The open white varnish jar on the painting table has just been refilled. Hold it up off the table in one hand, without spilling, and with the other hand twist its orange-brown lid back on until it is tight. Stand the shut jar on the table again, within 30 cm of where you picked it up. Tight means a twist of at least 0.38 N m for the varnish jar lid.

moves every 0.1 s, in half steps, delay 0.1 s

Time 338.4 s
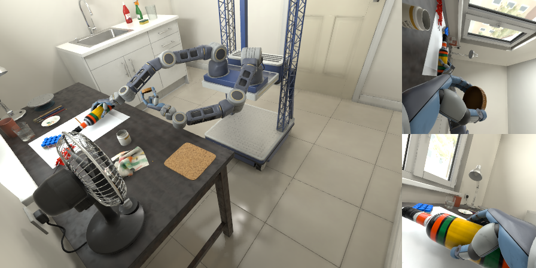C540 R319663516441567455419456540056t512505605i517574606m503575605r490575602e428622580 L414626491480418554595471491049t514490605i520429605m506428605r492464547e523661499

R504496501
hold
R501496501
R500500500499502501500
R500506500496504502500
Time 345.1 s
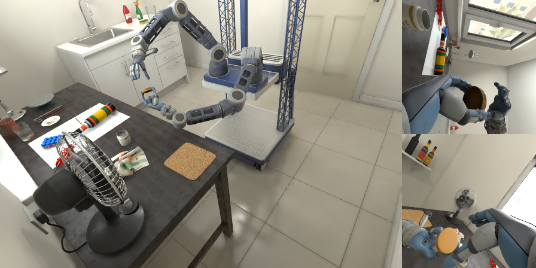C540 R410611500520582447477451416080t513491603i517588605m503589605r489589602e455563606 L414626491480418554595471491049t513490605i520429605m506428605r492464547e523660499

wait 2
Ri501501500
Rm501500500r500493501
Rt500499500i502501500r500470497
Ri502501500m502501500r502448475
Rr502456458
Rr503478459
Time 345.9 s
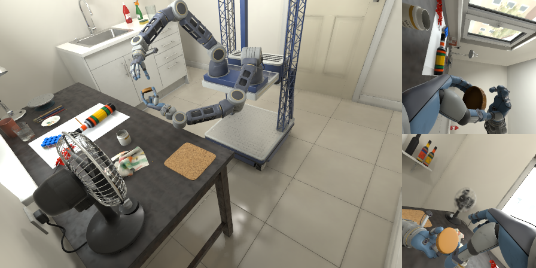C540 R410611500520582447477451416080t513490603i519589604m504589605r490544589e455563606 L414626491480418554595471491049t513490605i520429605m506428605r492464547e523660499

Rr501496477
Rr500500493
Rr500500497
R503504497
R505516491
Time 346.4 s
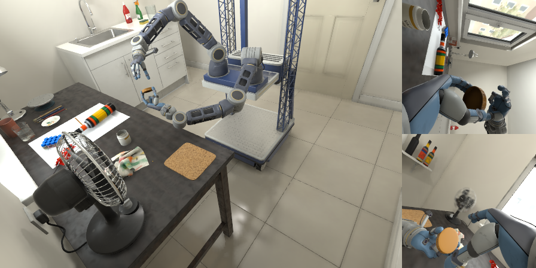C540 R410611500520582447477451416080t513489603i520589604m505590605r492534556e455564606 L414626491480418554595471491049t513490605i520429605m506428605r492464547e523660499

R509530484499500499500t500505501i500496501m500495500
R512540478
R513540477t500505501i500494501m500495500
R512534481500498500500t500505501i500498500m500498500
R506524487t500517502i500493502m500493501r500500498
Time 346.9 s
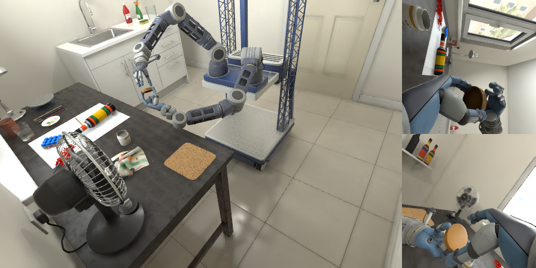C540 R412620495521582447477451416076t513495604i520583606m505584605r492534555e450568604 L414626491480418554595471491049t513490605i520429605m506428605r492464547e523660499

R505514491t500504500i500496500m500495500r500500501
R504506496t500501499i500497499m500496500r500500501
Rr500500501
Rt500503500i500501500m500496500
Rt500518500i500493501m500489499r500500498
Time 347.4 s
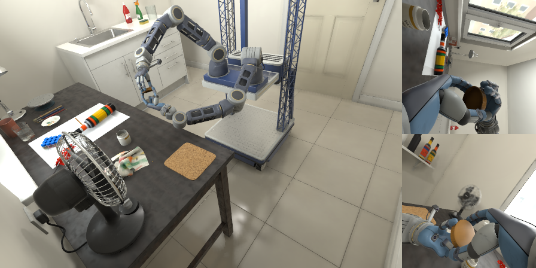C540 R413624493521582447478451416064t513501605i520579605m505579605r492534556e449569603 L414626491480418554595471491049t513490605i520429605m506428605r492464547e523660499

Rt500504500i500495500m500495500r500500499
Rt500497499i500498499r500500501
Rt500500499i500502500m500498500r500500501 L501498501
Rt501520498i500493501m500489499r500500499
Rt503537492i499483500m500481496r500500497
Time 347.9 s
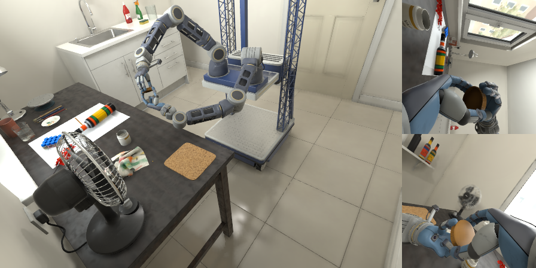C540 R413624493521582447478451416055t513507604i520576606m505573605r492534556e449569603 L414626491480418554595471491049t513490605i520429605m506428605r492464547e523660499

Rt504543487i499479498m500477494
Rr500500498
Rt504543484i498477496m500474492r500500498
Rr500500498
Ri498478496r500500498
Lt502465491i498518497m500517496
Rr500500498 Lt500488499i499506500m500506499
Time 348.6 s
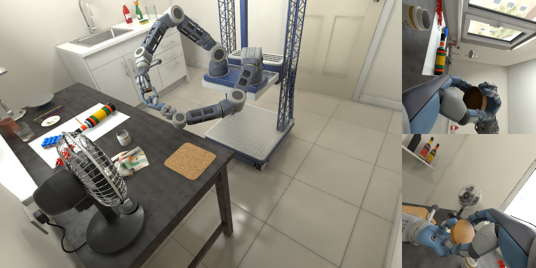C540 R413624493521582447478451416049t513510605i521572606m505572605r492534550e449569603 L414626491480418554595471491050t513492605i520429605m506428605r492464547e523660499

Lt500501500i500499500m500499500
Lt500502499i500497500m500497500
Rm499475493r500501498 Lt500504499i500495500m500495500
Lt500517498i500484499m500483500r500501504
Lt500515499i500490500m500487500r500502505
Lt500508500i500496500m500495500r500502506
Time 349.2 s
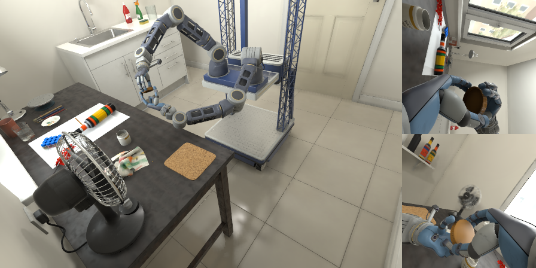C540 R413624493521582447478451416049t513510605i520572606m504571605r492535547e449569603 L414626491480418554595471491079t513506604i520415605m506414605r492465550e523660499

Rr500501500 L503500500t500504500i500497500m500498500r500501505
L505510491496498499500t500503500i500495499m500497500
R501496501 L505522483493492496500
R499490507 L505526477487484491500t500501500
R497486516501498501500 L503526476482478487500
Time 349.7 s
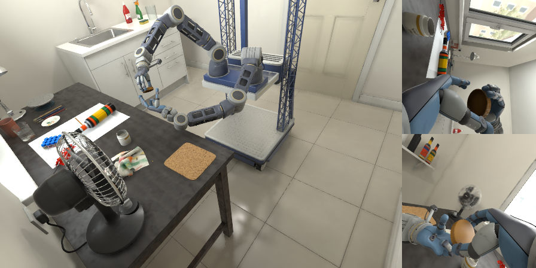C540 R413623493521582447478451416049t513510605i520572606m504571605r492536547e449569603 L414630487474422557594467499081t512511603i520412605m506411605r492466555e525660498

R489484527504492504500 L503520476478472485500e540498485
R483484536506488505500 L500520479475470483500e542494484
R478492545509482511500 L500516479475468483500
R476500551512478514500 L498514482475468483500
R473506551513476512500 L496514483475468480500
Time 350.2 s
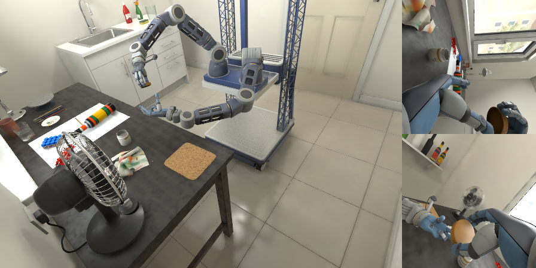C540 R408621504521587456493456410049t513510605i520572606m504571605r492536547e450568605 L413637481446441560584457533081t512511603i520412605m506410605r492466555e536658494

R474510549513474512500 L495512485475468480500
R475516548512474514500 L497512486475468483500
R477520546512476514500 L495512487475470483500
R478520545513476515500 L494510486476470481500
R478522545515474513500 L491510486476468481500
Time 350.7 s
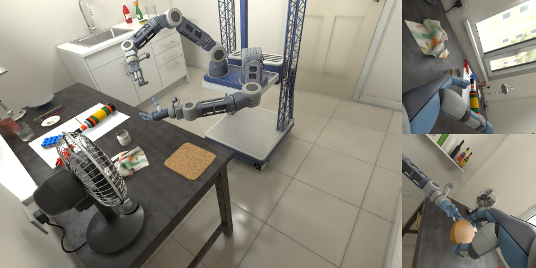C540 R401626517518594471519468407049t513510605i520572606m504571605r492536547e445573604 L411641476421466551561455565081t512511603i520412605m506410605r492466555e542646491

R478526545513474512500 L490512488474468481500
R478530545512476514500 L490512491474468481500
R479532543512476514500 L490512491475468483500
R481536545513476512500 L488512489475468483500
R480540546513474515500 L485514489476468481500
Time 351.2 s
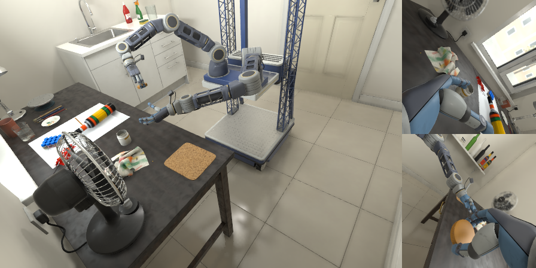C540 R394635529511598487544483412049t513510605i520572606m504571605r492536547e439579603 L407646472405491530531466589081t512511603i520412605m506410605r492466555e539628491

R481546548513474515500 L483516490476468481500
R484554545513478512500 L483518490475468483500
R486558542512480511500 L481520488475468483500
R492554536508484510500 L475522488475468480500
R496548529505490507500t502543484m501475493r500501499 L471526490476470481500
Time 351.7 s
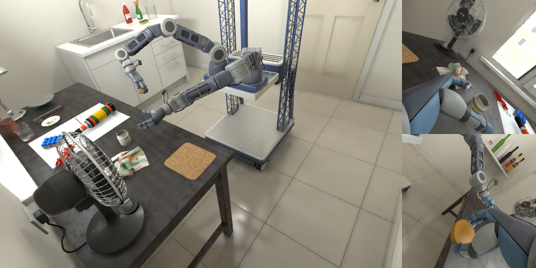C540 R389650541501600499562498422049t513510605i520572606m504571605r492536547e435583603 L401653468401512500498485599081t512511603i520412605m506410605r492466555e523616498

R498536517 L468532490478474485500
R500524508 L466536490482478487500
R502512504 L471532493488484492500
R503502503500498500500 L479524497494492497500
Rt506543484i497479497 L489514498499496499500
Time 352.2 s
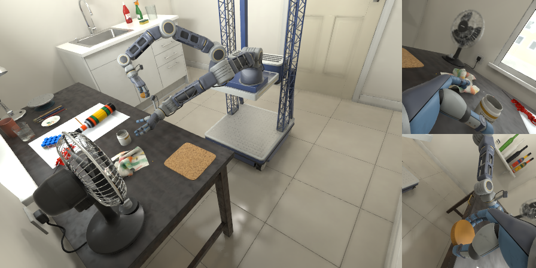C540 R389656544500600500564500423049t510510604i521571605m506572605r492537546e434585604 L393662464404520480480500598081t512511603i520412605m506410605r492466555e507622506

R503498500500500500500 L494506500
hold
hold
R501496501
hold
Rt506544484
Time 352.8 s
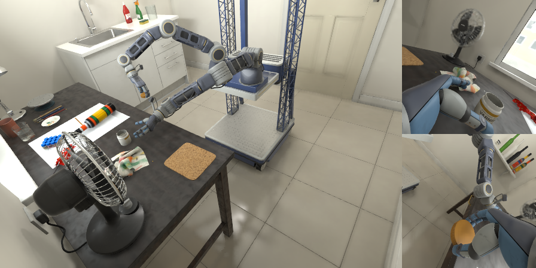C540 R389656544500600500564500423049t511510604i520572605m506572605r492537546e434585604 L392663464404521480479500598081t512511603i520412605m506410605r492466555e506623506

Lr500500501
Li499499499m499500500r500502511
Li498499499m498500500r499491533
Lr498461545
Li499497499r498446533
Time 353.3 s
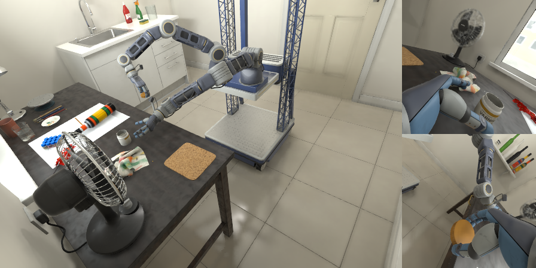C540 R389656544500600500564500423049t513510605i520572605m506571605r492537546e434585604 L392663464404521480479500598081t512511603i518415605m504410605r491457590e506623506

Lr499454512
Lr500480500
Lr500491499
L499500501
L486508498
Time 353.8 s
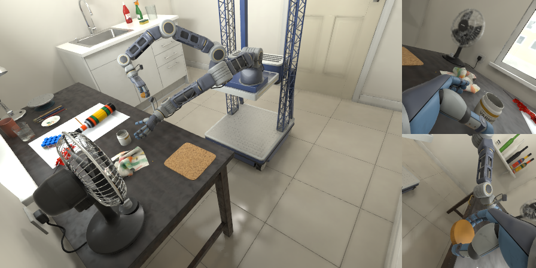C540 R389656544500600500564500423049t513510605i520572605m506571605r492537546e434585604 L392663464404521480479500598081t512511603i518411604m504410605r490411603e506623506

L470518494t500495501i500505501m500505500r500504500
L453524490
L441522487t500494501i500505500m500505500
Rt506544484 L444516490i500500499m500504500r500503500
L456508492t500494500i500504498m500505500r500504500
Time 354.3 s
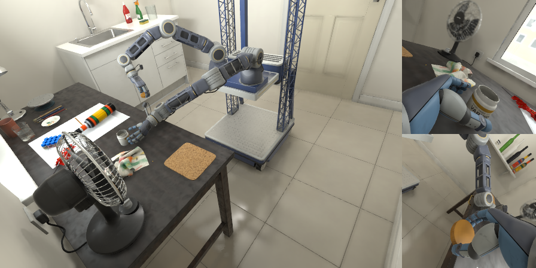C540 R389656544500600500564500423049t514510605i520572605m506571605r492537546e434585604 L379669461404521480480500598073t513504604i518420607m504417605r490415603e493635515

L471502493t500495500m500505500
L483498498t500499500i500500499m500501500r500504500
Lt500487500i500499500m500506500r500504500
Lt500498500m500502500
Lt500491500i500506500m500502500
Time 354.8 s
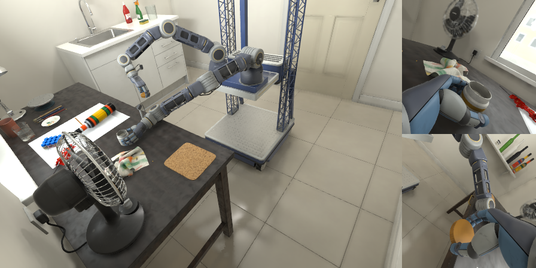C540 R389656544500600500564500423049t516509605i520572605m506571605r492537546e434585604 L375669460404521480479500598059t513494605i518422606m504423605r490422603e488640521

Rt502544483m499476493 Lt500498499i500502499m500505500r500504500
Lt500497499i500499499
Lt500502500i500496500m500505500r500504500
Lt501489500i500506501m500502500r500505500
Rt501543484i498478497 Lt502470495i500518499m500507499
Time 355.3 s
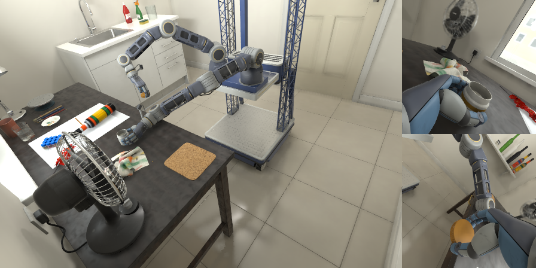C540 R389656544500600500564500423049t516510605i520572605m504571605r492537546e434585604 L375669460404521480479500598056t513493604i518423606m504427605r490427602e488639521

Lt504456486i499527497m500511498r500506499
Lt504456484i499525496m500513497r500507499
Lt504456483i499527495m500515497
Rt500543484 Lr500508500
hold
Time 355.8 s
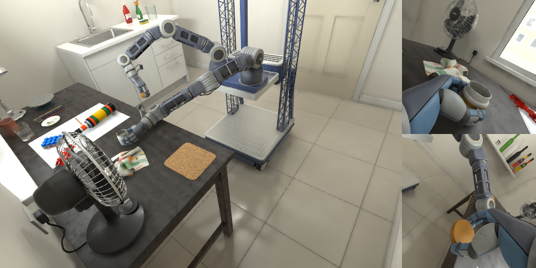C540 R389656544500600500564500423049t515510605i519572606m504571605r492537546e434585604 L375669460404521480479500598050t514489605i517426605m503427605r489427602e488639521

Lt502457483
hold
hold
L501500499
L501502499
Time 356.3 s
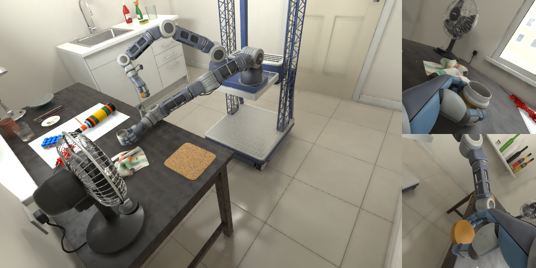C540 R389656544500600500564500423049t512510604i519572606m504571605r492537546e434585604 L375669460404521480479500598050t514490604i517427605m503427605r489428602e488640521

hold
hold
R501494501 L501496501t501456483r501507499
R501484501e500486494 L501486501e499490501
R503468500e500468494 L501468501e499474501
R503452500e500458497 L503450500e500458500
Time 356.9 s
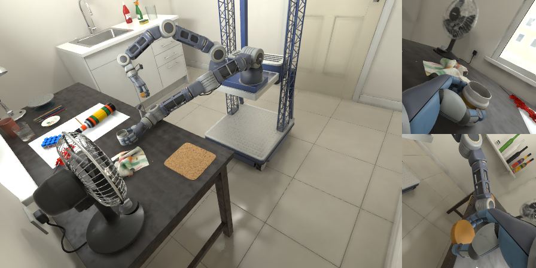C540 R389654544500600500564500423049t512510604i519572606m504571605r492537546e434581604 L375667460404521480479500598050t513490604i516427605m503427605r489427602e488637521

R501446501e500458500 L503444500e501452499
R501450501e500460500 L503446500e501454499
R501456501e499462499 L501454501e500460500
R501460501e497464497 L501462501e499464501
R501460501e497464497 L501460501e499464501
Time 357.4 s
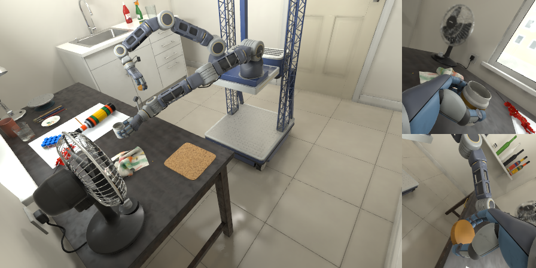C540 R389641544500600500564500423049t512510604i519572606m504571605r492537546e435570604 L375655460404521480479500598050t513490604i516427605m503427605r489427602e488625521

R503460500e499464499 L501458501e499462501
R503462500e499464499 L501460501e499464501
R501466501e497466497 L503464503t501456484i501527496e499468501
R501476501e494472497 L503476503e497476503
hold
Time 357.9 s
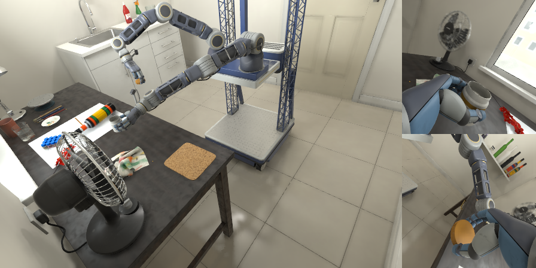C540 R389632544500600500564500423049t512510604i519572606m504571605r492537546e434560604 L375645460404521480479500598050t511490604i517427605m503427605r489427602e488615521

L501496501
hold
Lt505456484i499526496
hold
R503498500500502500500 L506496505
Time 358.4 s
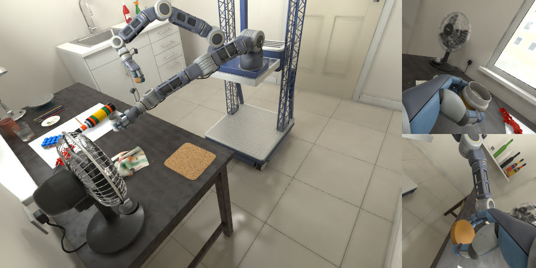C540 R389631543500600500564500423049t512510604i519572606m504571605r492537546e434560604 L375645460404521480479500598051t509490604i518427606m504427605r490426602e488615521

R504498498500506500500 L514498518500502500500t506456484
R511498497500508500500 L526500534500504500500
R521498489500512500500 L535502551500508500500
R529498483500514500500 L544506564500512500500
R536500478500512500500 L552508574500516500500t506456483r500508500
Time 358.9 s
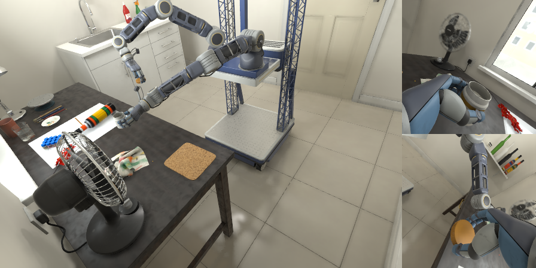C540 R392632542500600500558500418049t512510604i519572606m504571605r492537546e437556604 L380645469403521484484500599051t511490604i517427606m503427605r490427602e497606512

R537502477500510500500 L555510580500518500500e550474459
R537504477500510500500 L556512581500520500500
R537504477500510500500 L553512581500520500500
R537504477500510500500 L553512581500520500500
R537504477499510501500 L553512581500518500500
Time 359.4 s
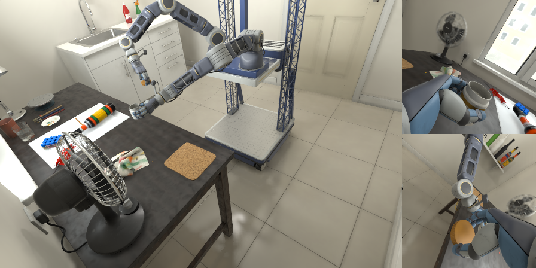C540 R401633535501600500549500413049t512510604i519572606m504571605r492537546e442551603 L395649491402521501501500600051t512490604i517427606m503427605r489427602e509599504

R536506478500510500500 L555512580500518500500
R536506478500510500500 L555512582500518500500
R537508477500510500500 L553510581499516501500e523500486
R536508478500510500500 L550508578499514501500e514506491
R529508483500510500500 L546506569500510500500e512502492
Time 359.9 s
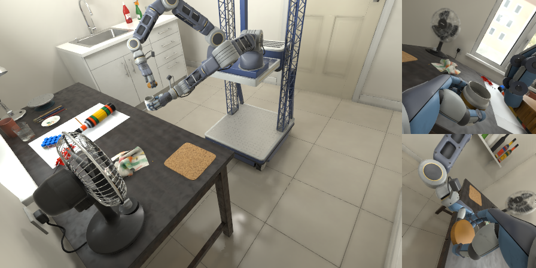C540 R411635529501600500541500409049t512510604i519572606m504571605r492537546e446547601 L409653514403521516516500599050t512490604i517427606m503427605r489427602e516598500

R522510488500510500500 L538502556500508500500
R517508491500508500500 L526500540
R511504494499504501500 L517498526500502500500
R507502498499502501500 L509498514
R501500501500502500500 L505498507
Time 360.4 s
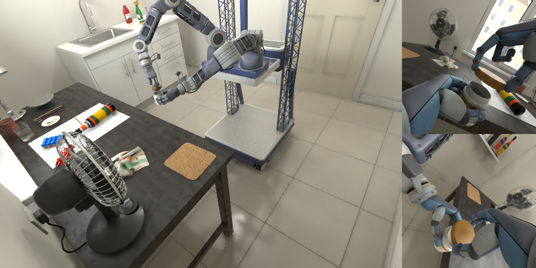C540 R416638526500600500535500406049t512510604i519572606m504571605r492537546e448546600 L417654525404521521521500598050t512490604i517427606m503427605r489427602e516598500

hold
R501498501
hold
hold
R501508501500500503500
R501520501500500506500
